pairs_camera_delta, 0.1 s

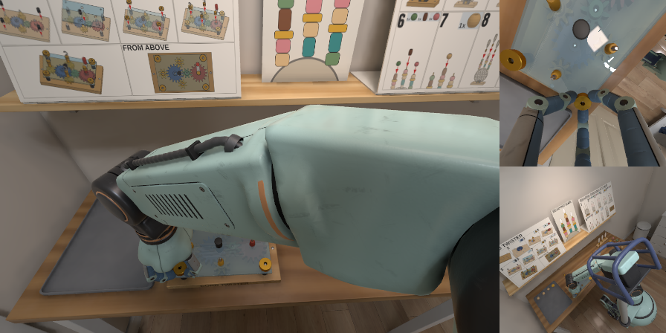R -146 211 450, 0 74 68, 13 67 -73, 21, tips 0 -19 146, 16 8 147, -15 9 146. Base. Head -3 42. Camera 518, 0 -74 -67

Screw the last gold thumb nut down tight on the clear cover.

position x=+0 y=+0 z=+0 rotation rx=-0.1 ry=+22.0 rz=+19.8 grip=-14 thumb thumb_x=+0 thumb_y=+12 thumb_z=-5 index index_x=-17 index_y=-9 index_z=-9 middle middle_x=+16 middle_y=-10 middle_z=-9 | base forward=+0 left=+0 turn_left=+0.0
